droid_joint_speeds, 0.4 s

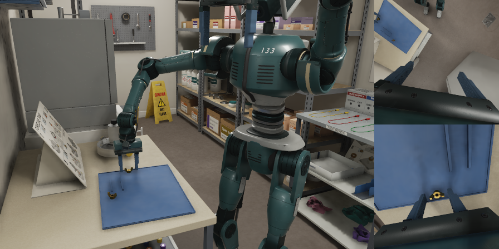R joints 71 62 -109 91 -101 54 -31, 417 -376 27, 1 0 -100, 90 -43 1, 52. L joints 139 18 -128 54 -43 104 -153, 520 190 564, 0 0 -100, 0 100 0, 110. Torso joints 493. Base. Camera 1070 621 594, -67 -67 -31, -71 71 0

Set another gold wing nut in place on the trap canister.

[0.00, 0.00, 0.00, 0.00, 0.00, 0.00, 0.00, 0.79, 0.00, 0.00, 0.00, 0.00, 0.00, 0.00, 0.00, 0.00, 0.000, 0.000, 0.000, 0.000]
